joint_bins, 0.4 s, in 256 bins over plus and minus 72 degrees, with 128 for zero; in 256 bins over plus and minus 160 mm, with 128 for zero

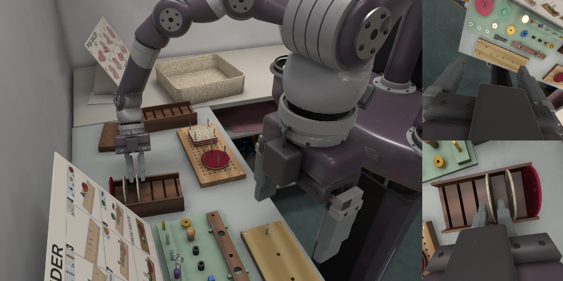R joints 36 66 29 60 -135 -44 35, 462 -341 83, 17 48 -86, 95 -32 0, 20. L joints 1 8 18 100 0 54 -1, 429 198 420, 0 0 -100, 0 -100 0, 94. Torso joints 866. Base. Camera 651 378 718, -42 -70 -58, -86 51 1

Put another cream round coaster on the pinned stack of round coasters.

128 128 128 128 128 128 128 0 128 128 128 128 128 128 128 255 128 128 128 128
